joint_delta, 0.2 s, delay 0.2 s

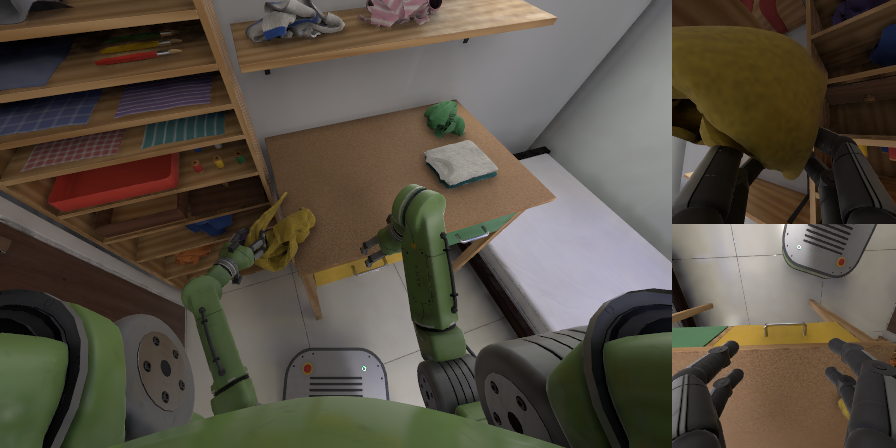R joints -10 -44 78 88 119 150 21, 403 -141 916, 14 4 -99, -29 96 0, 100, tips 18 -58 147, 18 58 147, -18 57 147, -18 -58 147. L joints 31 -41 37 99 70 -63 -136, 491 250 853, 86 -23 -45, 26 96 1, 2, tips 19 10 146, 18 -8 145, -18 -8 147, -18 10 148. Torso joints 691. Base. Head 0 57. Camera 110 -1 1523, 53 0 -85, 0 -100 0

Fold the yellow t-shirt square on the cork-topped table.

R498493500508499500502501t500501500i500500500m500500500r500500500 L540488494512548464470498t500476487i500534479m500534476r500463474 B500500500
